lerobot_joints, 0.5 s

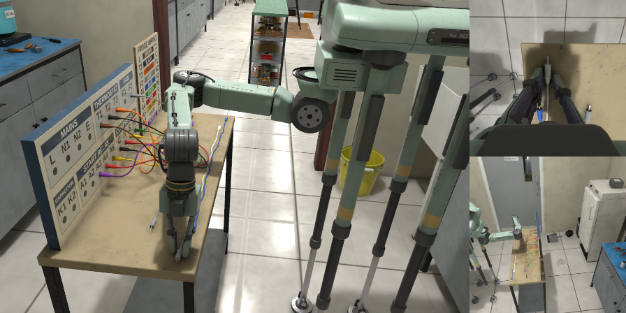R joints 8 94 -88 113 92 -82 15, 528 377 801, 0 14 -99, 100 0 0, 18. Torso joints 596. Base. Camera 364 1019 1410, 6 -87 -49, -99 -10 4
{"j1.pos": 8.1, "j2.pos": 94.1, "j3.pos": -88.2, "j4.pos": 112.9, "j5.pos": 92.3, "j6.pos": -82.1, "j7.pos": 15.1, "grip.pos": 15, "t1.pos": 595.6, "forward.pos": 0.0, "left.pos": 0.0, "turn_left.pos": 0.0}

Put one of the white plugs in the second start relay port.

{"j1.pos": 7.8, "j2.pos": 94.2, "j3.pos": -88.3, "j4.pos": 112.6, "j5.pos": 92.5, "j6.pos": -82.4, "j7.pos": 15.0, "grip.pos": 0, "t1.pos": 595.5, "forward.pos": 0.3, "left.pos": 0.0, "turn_left.pos": 0.0}
